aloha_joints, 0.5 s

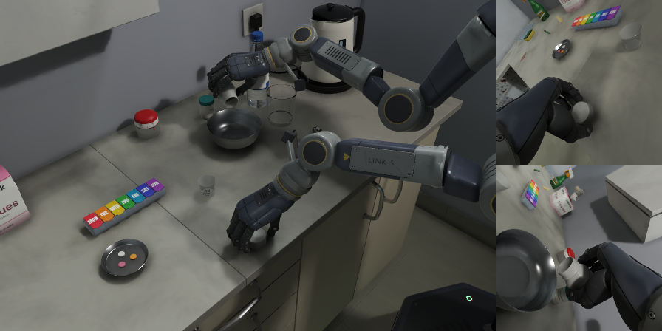R joints 20 39 47 67 32 -59 -96, 582 -564 870, 48 -36 -80, 88 23 42, 41, tips 16 19 124, 22 74 125, 4 76 126, -13 76 122, -28 88 110. L joints -40 57 -1 23 -27 -53 50, 609 -160 777, 0 0 -100, -100 3 0, 47, tips 17 -16 124, 21 -80 126, 3 -78 126, -12 -74 122, -28 -76 110. Torso joints 572. Camera 765 431 1475, -18 -74 -64, -97 25 -2
[-0.701, 1.003, -0.011, 0.405, -0.479, -0.933, 0.873, 0.49, 0.017, -0.016, 0.124, 0.021, -0.080, 0.126, 0.003, -0.078, 0.126, -0.012, -0.074, 0.122, -0.028, -0.076, 0.110, 0.356, 0.689, 0.820, 1.162, 0.554, -1.031, -1.679, 0.43, 0.016, 0.019, 0.124, 0.022, 0.074, 0.125, 0.004, 0.076, 0.126, -0.013, 0.076, 0.122, -0.028, 0.088, 0.110, 0.572]

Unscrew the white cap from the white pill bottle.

[-0.700, 0.999, -0.008, 0.426, -0.475, -0.948, 0.862, 0.68, 0.016, -0.007, 0.125, 0.021, -0.086, 0.126, 0.003, -0.088, 0.126, -0.012, -0.086, 0.122, -0.028, -0.089, 0.110, 0.338, 0.753, 0.694, 1.160, 0.205, -1.066, -1.528, 0.27, 0.019, 0.063, 0.107, 0.021, 0.049, 0.118, 0.004, 0.060, 0.121, -0.012, 0.070, 0.121, -0.028, 0.088, 0.110, 0.573]
